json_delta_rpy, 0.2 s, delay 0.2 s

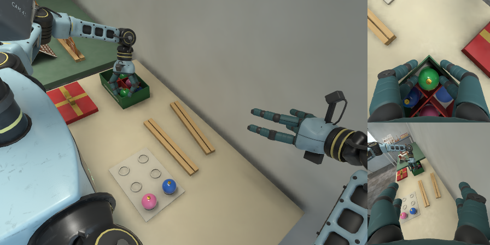R 520 -197 355, 14 88 -46, 91 -29 -30, 112, tips 19 -66 131, 19 66 131, -19 66 131, -19 -66 131. L 416 385 68, -33 -34 -88, -71 70 -1, 42, tips 19 29 131, 19 -28 131, -19 -29 131, -19 29 131. Base. Camera 103 -323 743, 46 48 -75, 77 -63 7

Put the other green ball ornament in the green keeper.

{"left": {"grip": 0.49, "thumb": {"thumb_x": 0.0, "thumb_y": 6.0, "thumb_z": 0.0}, "index": {"index_x": 0.0, "index_y": -7.1, "index_z": -0.1}, "middle": {"middle_x": 0.0, "middle_y": -9.0, "middle_z": 1.2}, "ring": {"ring_x": 0.0, "ring_y": 9.0, "ring_z": 1.0}}}
